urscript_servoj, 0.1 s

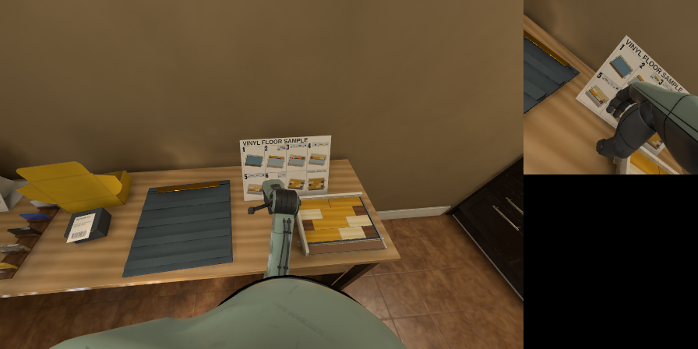R joints -15 4 127 9 -89 -11, 532 176 994, 9 3 -100, 87 49 9, 60, tips 20 16 149, 31 96 150, 8 96 150, -13 49 80. Torso joints 705. Base. Head 23 49. Camera 102 30 1683, 61 26 -75, 39 -92 0
servoj([-0.2671, 0.0664, 2.2211, 0.1544, -1.5620, -0.1983])
rq_move(121)
set_thumb([0.020, 0.016, 0.149])
set_index([0.031, 0.096, 0.150])
set_middle([0.008, 0.096, 0.150])
set_ring([-0.013, 0.049, 0.080])
set_torso([0.705])
set_base([0.000, 0.000, 0.0000])
set_head([0.3976, 0.8483])

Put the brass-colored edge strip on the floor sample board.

servoj([-0.4064, 0.0861, 2.1922, 0.0714, -1.5350, -0.0943])
set_thumb([0.019, 0.016, 0.149])
set_ring([-0.013, 0.048, 0.079])
set_base([0.000, 0.000, -0.0002])
